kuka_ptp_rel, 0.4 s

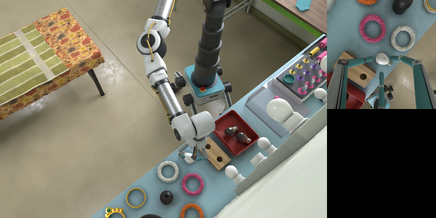R joints 62 41 -66 50 -115 79 -22, 654 -393 71, 3 -9 -100, -87 -49 2, 58, tips 0 -35 199, 31 18 200, -30 18 200. Torso joints 480. Base. Camera 973 -588 1194, -46 12 -88, 32 95 -4

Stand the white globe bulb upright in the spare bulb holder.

PTP_REL {A1 -0.37, A2 -0.61, A3 -0.02, A4 -1.36, A5 -0.09, A6 -0.86, A7 -0.62}
GRIP(57.4)
